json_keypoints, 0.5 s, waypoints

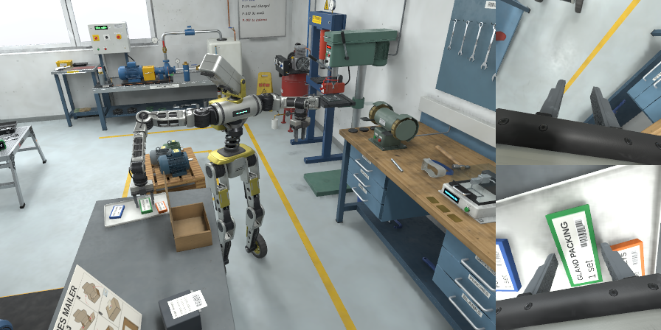R 126 -627 28, -1 0 -100, 25 97 0, 68. L 330 245 226, 0 0 -100, 1 100 0, 40. Base. Camera 1679 -1029 1007, -74 50 -46, 57 82 -3
{"right": {"points": [126.9, -627.0, 147.5, 115.1, -669.3, 27.5, 137.3, -584.3, 27.5]}, "left": {"points": [330.1, 244.9, 346.1, 330.2, 275.1, 226.1, 329.9, 214.7, 226.1]}, "base": [0.0, 0.0, 0.000]}

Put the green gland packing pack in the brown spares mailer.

{"right": {"points": [126.8, -626.5, 139.5, 116.8, -665.2, 19.5, 136.3, -587.7, 19.5]}, "left": {"points": [330.2, 245.1, 346.6, 330.3, 275.3, 226.6, 330.0, 214.9, 226.6]}}
